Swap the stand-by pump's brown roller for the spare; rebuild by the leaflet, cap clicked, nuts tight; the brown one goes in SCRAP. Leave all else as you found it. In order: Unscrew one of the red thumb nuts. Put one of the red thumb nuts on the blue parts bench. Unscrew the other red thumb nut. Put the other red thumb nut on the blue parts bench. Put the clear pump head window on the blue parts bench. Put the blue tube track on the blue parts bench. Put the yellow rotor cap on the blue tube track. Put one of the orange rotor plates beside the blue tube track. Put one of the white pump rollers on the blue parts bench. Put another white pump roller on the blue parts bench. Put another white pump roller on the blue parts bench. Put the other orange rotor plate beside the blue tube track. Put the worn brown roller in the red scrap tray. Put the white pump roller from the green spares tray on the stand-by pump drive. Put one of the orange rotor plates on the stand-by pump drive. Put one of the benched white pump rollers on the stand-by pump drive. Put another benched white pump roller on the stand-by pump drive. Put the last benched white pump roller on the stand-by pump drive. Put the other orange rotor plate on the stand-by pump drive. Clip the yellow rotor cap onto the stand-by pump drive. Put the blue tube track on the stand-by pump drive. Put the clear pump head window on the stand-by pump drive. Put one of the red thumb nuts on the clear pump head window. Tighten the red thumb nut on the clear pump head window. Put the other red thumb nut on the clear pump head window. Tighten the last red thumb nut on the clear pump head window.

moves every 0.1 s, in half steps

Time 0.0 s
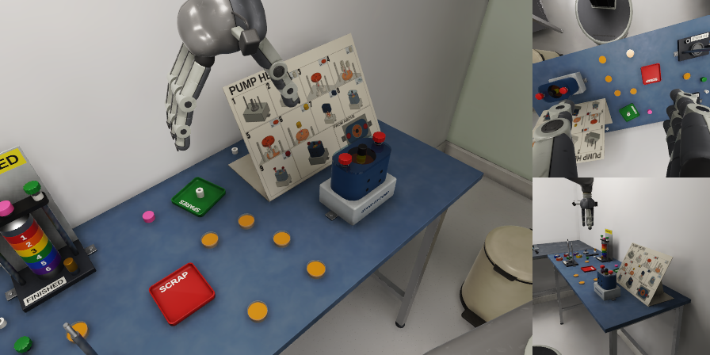C543 R479581373500600500408500462152t500408676i530590678m500590678r470590678e554492313

hold
B505500500
B518500500
B532500500
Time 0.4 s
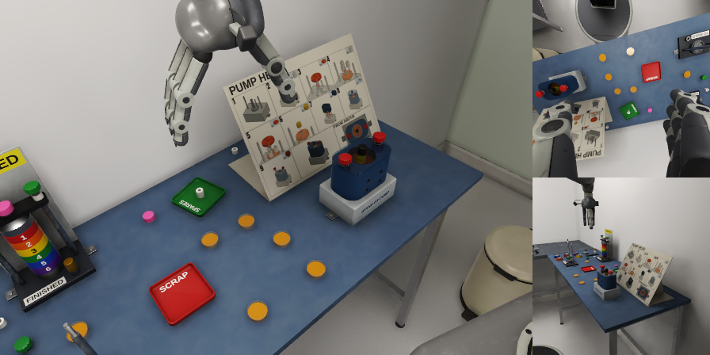C543 R477581377500600501408500462152t500408676i530590678m500590678r470590678e553492316

B539500500
B533500500
B518500500
hold
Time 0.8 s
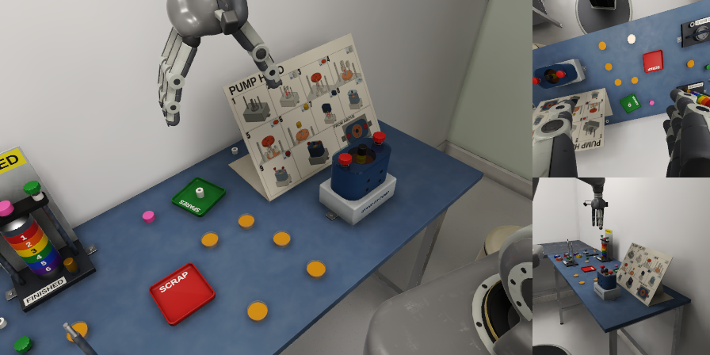C543 R472582390500600499408500462152t500408676i530590678m500590678r470590678e548492329

hold
hold
hold
hold
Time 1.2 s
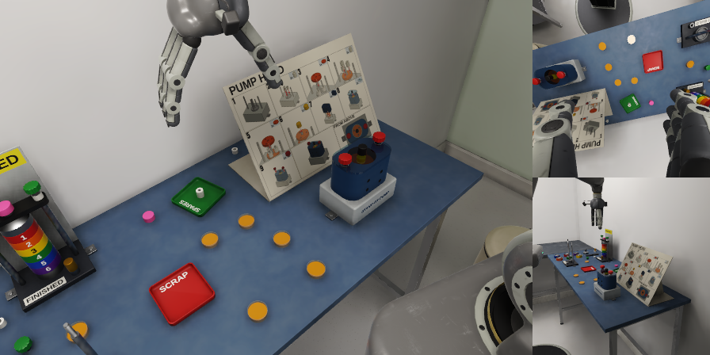C543 R472582389500600500408500462152t500408676i530590678m500590678r470590678e548492328

hold
hold
hold
Ri500501500r500501500
Ri500508497r500508497
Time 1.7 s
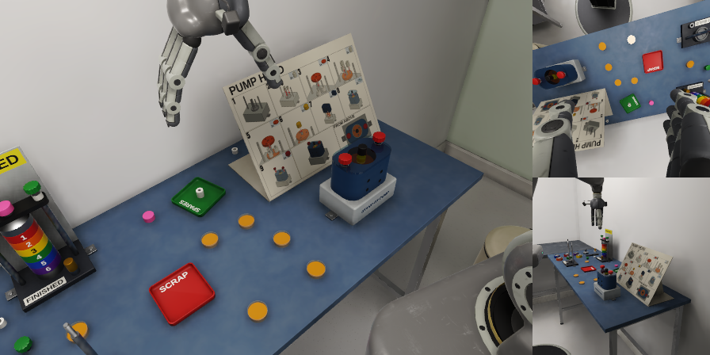C543 R472581389500600500408500462152t500408676i530591678m500590678r470591678e548492328

Ri500517491r500517491
Ri500528483r500528483
Ri500523485r500523485
Ri500517488r500517488
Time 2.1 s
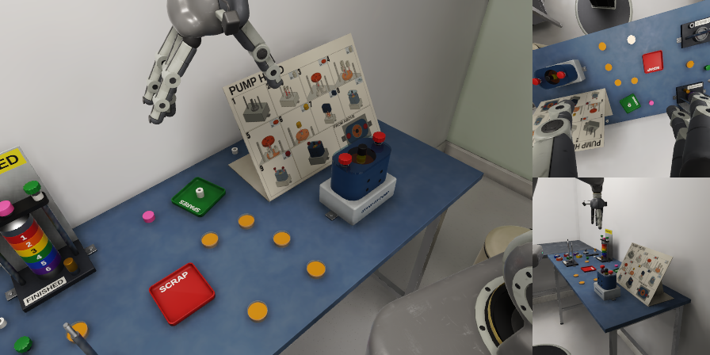C543 R472581389500600500408500462152t500407676i530616664m500590678r470616664e548492328

Ri500508493r500508493
hold
Ri500502498r500502498
R504500501t500506500m500494500
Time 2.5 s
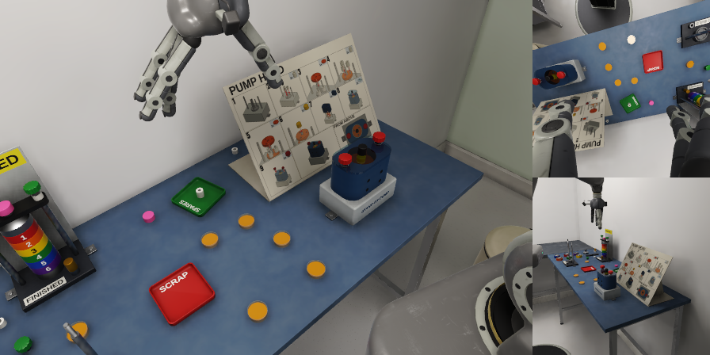C543 R472581389500600500408500462152t500407676i530624657m500590678r470624657e548492328

R518500506500504500500t500512500m500488500
R535506514500518500500t500511500m500489500
R558524523500548500500t500510499m500490499
R574542531499576502500t500508499m500490499
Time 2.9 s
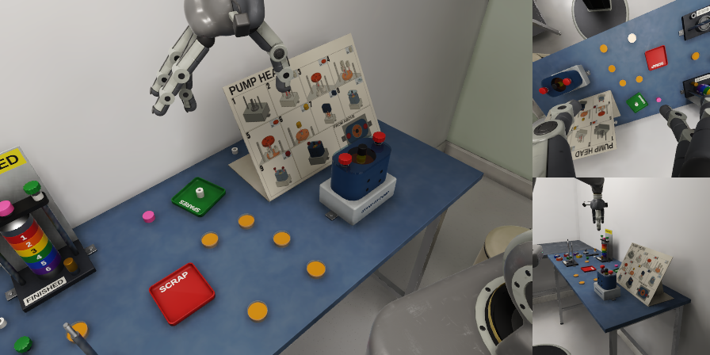C543 R478583391500600500404500472136t500419676i530624657m500578679r470624657e550491326

R582550531500594503500t500507500m500489500
R580550530502602501500t500506500m500488500
R580548527500606500500t500507500m500488500
R580550530500608500500t500507500m500488500
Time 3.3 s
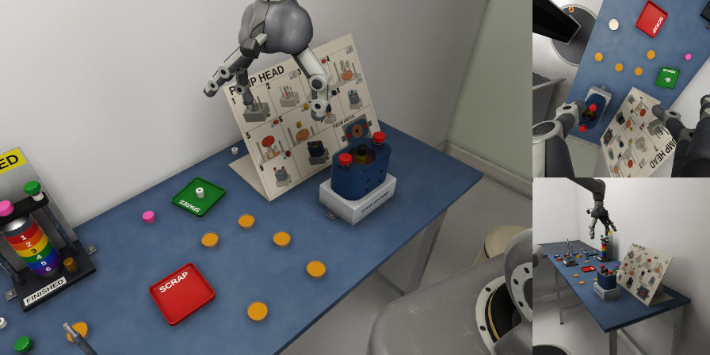C543 R495594398499600500410499544114t500427676i530624657m500564678r470624657e554490325

R580550533502608501500t500508499m500488500
R580550530502606501500t500508499m500488500
R578548529503606500500t500509500m500490500
R578548529503606500500t500509500m500495500
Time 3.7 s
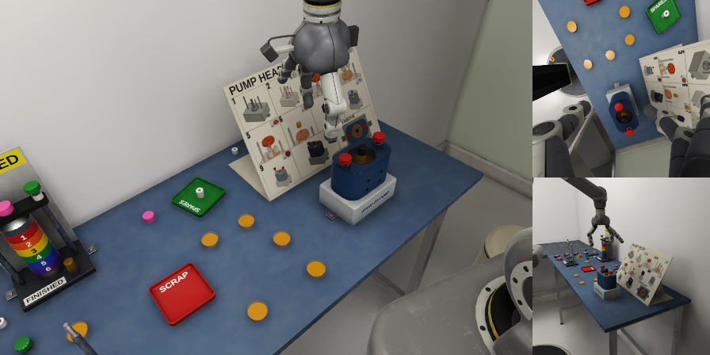C543 R515606406499600502482498598088t500437676i530624657m500548678r470624657e555491327

R577550530503606500500t500510500m500497500
R578550529501604498500t500510500m500498500
R574546528501596498500t500510500
R568542526501580498500t500501500m500496500
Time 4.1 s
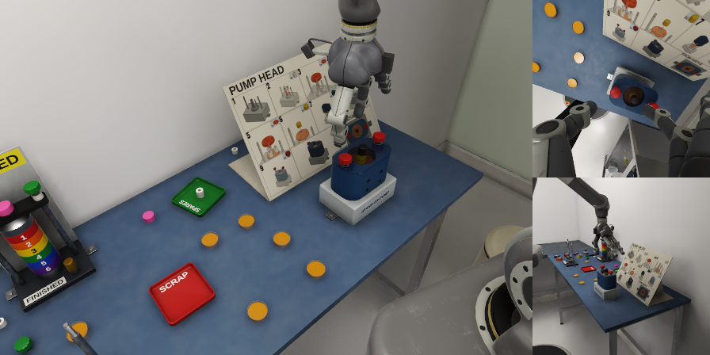C543 R532617413502600502558498582074t500448676i530624657m500545678r470624657e555493333

R557536520501552498500t500511499i500496504m500479496r500496504
R542526517503526500500t500504500i500501500m500501500r500501500
R524514511503510500500m500506501
R512506504
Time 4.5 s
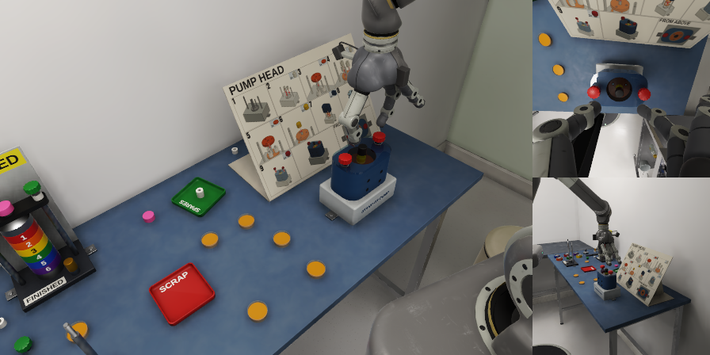C543 R542623416502600502577497563064t500453676i530624658m500541678r470624658e555495337

hold
Rm500501500
hold
hold
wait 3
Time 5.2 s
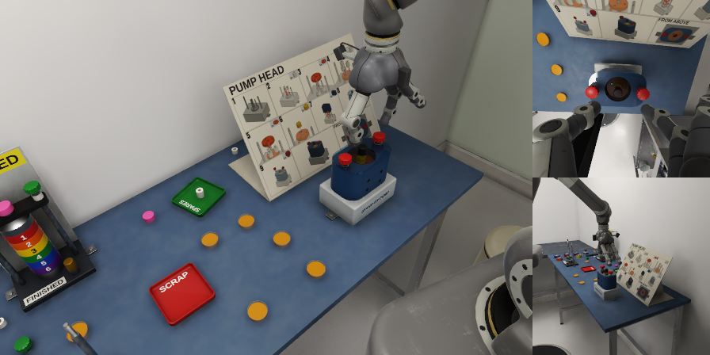C543 R542623417502600503577496564068t500453676i530624658m500544678r470624658e555495337

R504492505500518500500t500506500i500501499m500494500r500501499
R509486512498542499500t500512500m500488500
R512486517498570499500t500512500m500488500
R517490520500594500500t500512500m500488500
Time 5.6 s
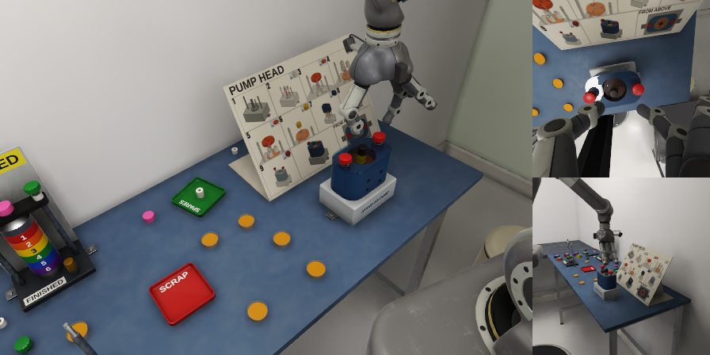C543 R544621418503600501589496545054t500460676i530623659m500537678r470623659e554495338

R519494522500604500500t500505499i500501499m500493498r500501499
R519498524500606500500t500517495i500499501m500475491r500499501
R518506523500606500500t500503499i500502498m500496499r500502498
R516512519501604498500t500515496i500499500m500480494r500499500e486514522
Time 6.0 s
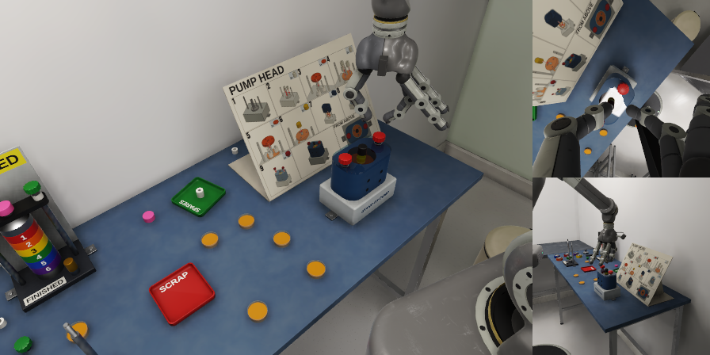C543 R548621423503600498594497467022t500473674i530622660m500518674r470622660e550498342

R514520515501604498500t500497502i500503497m500510504r500503497
R510526510500604500500i500505496r500505496
R505526506500600500500i500505496r500505496
R504528505501590498500i500504497r500504497
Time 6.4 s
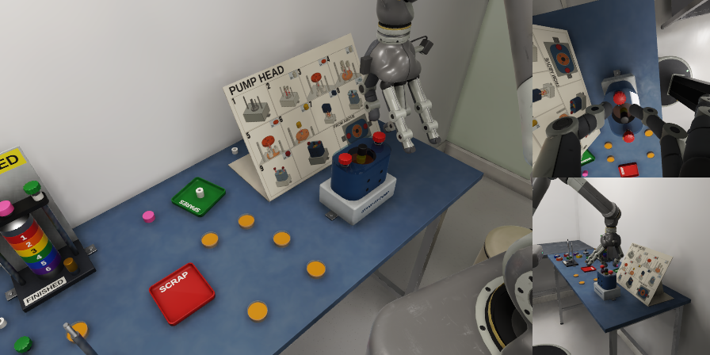C543 R550626426501600496533496406029t500472675i530624658m500525677r470624658e545502347

R503532502501562498500m500502501
R500536500500532500500
R500536500500512500500
R500530500t500503500m500496500
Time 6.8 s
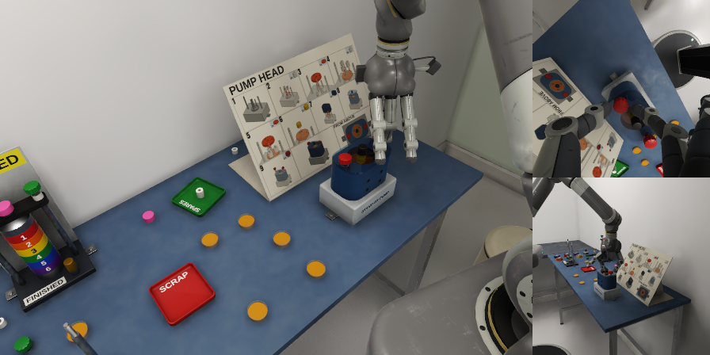C543 R550634427500600496502496400032t500471675i530625657m500527678r470625657e541505351

R501520498t500504500m500495500
Rm500495500
R500500500t500504500m500496500
Rt500505499i500499501m500490497r500499501
Rt500519492i500494505m500470486r500494505
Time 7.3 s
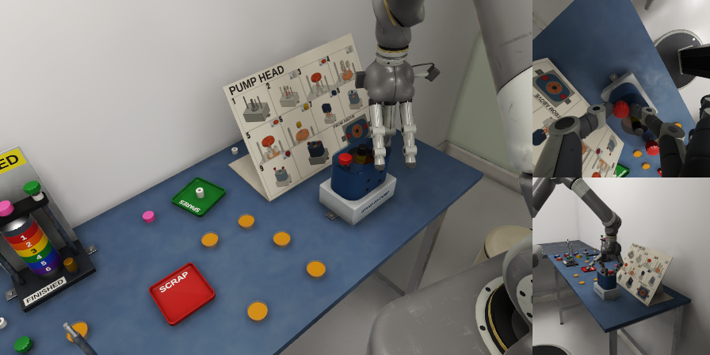C543 R551636427500600496502496400024t500475676i530625657m500522678r470625657e541506352

Rt500530485i500493506m500455473r500493506
Rt500528487i500492506m500458476r500492506
Rt500527488i500492506m500459478r500492506
Ri500492506r500492506
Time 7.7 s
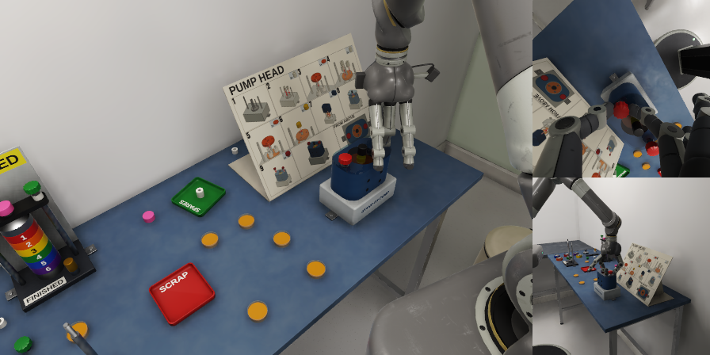C543 R551637427500600496502496400020t500477675i530616664m500520677r470616664e541506352

Rt500526489i500492505m500460479r500492505
Ri500492505r500492505
R500496500i500492505r500492505
Rt500525489i500492505m500461479r500492505
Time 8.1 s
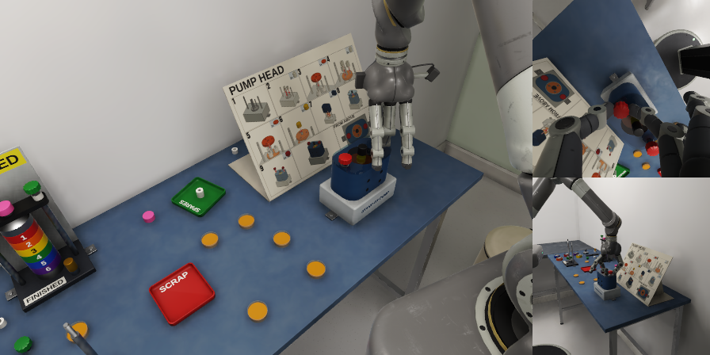C543 R551637427500600496502496400020t500477675i530607670m500520677r470607670e541506352

Ri500492505m500461480r500492505
Ri500493504r500493504
hold
R498496499500488500500
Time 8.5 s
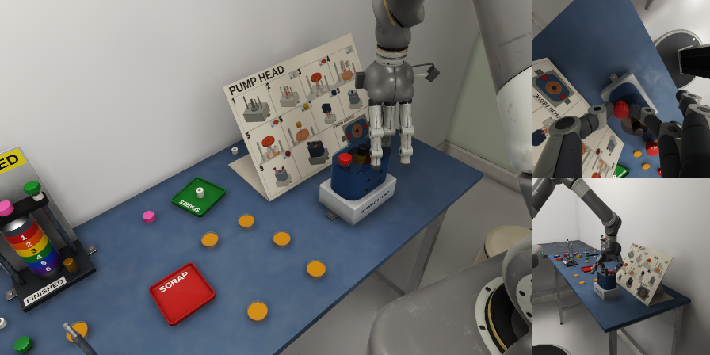C543 R551636427500600496502496400020t500477675i530598676m500520677r470598676e541506352

R498496499500468500500
R498496499502440501500t500524490m500462481
R498496499502408501500
R498496499500388500500m500463481
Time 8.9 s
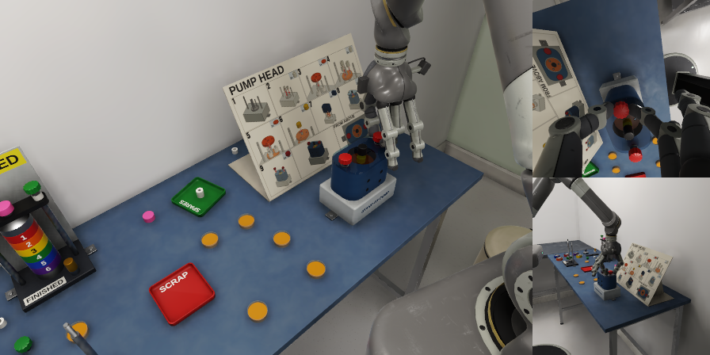C543 R551636427501600497536497407020t500477675i530597676m500520677r470597676e544505352

R498496499500384500500
R498496499500384500500e538490496
R498496499500386500500t500523490m500464482
R500496497499390502500t500519493i500499500m500470487
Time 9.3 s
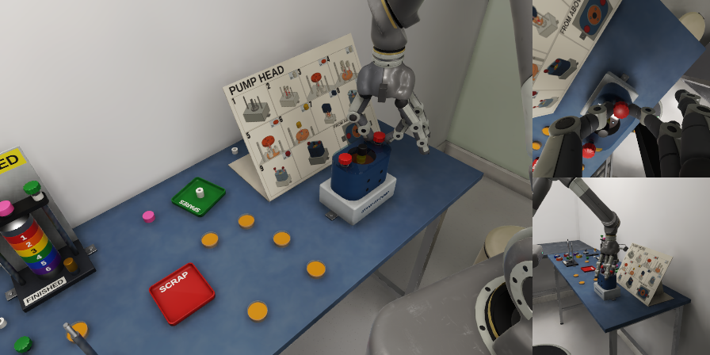C543 R550636427504600499598496480020t500477675i530597676m500520677r470597676e551503352

R500496497499390502500t500515495m500475490r500499500
R500496497500390500500t500512496i500499500m500480492
R500496497502392501500t500510497i500498500m500483494r500499500
R500498497499394502500t500509497m500486495r500498500
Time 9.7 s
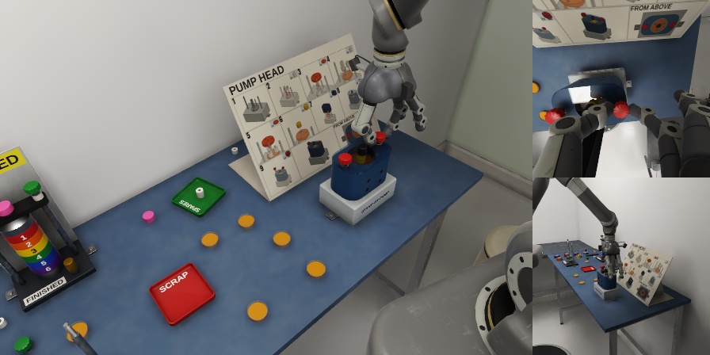C543 R550636427503600502580496560022t500476675i530595676m500521678r470596676e558502351

R500498497499396502500t500507498m500487496r500499500
R500498497499396502500t500505498m500490496
R500498497500396500500t500505499i500501500m500491497e539500501
R501498498500398500500t500504499i500502500m500492497r500501500
